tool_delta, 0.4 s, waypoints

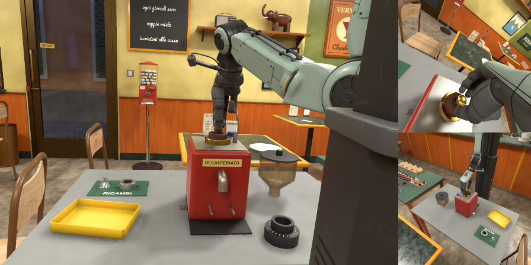R 68 137 794, 0 100 0, 11 0 99, 30, tips 20 31 149, 31 81 150, 8 81 150, -13 48 79. Camera 418, 1 21 98, 100 -5 0

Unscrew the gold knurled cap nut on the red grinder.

R500499500500499570486t500509500i500491500m500492500r500501500
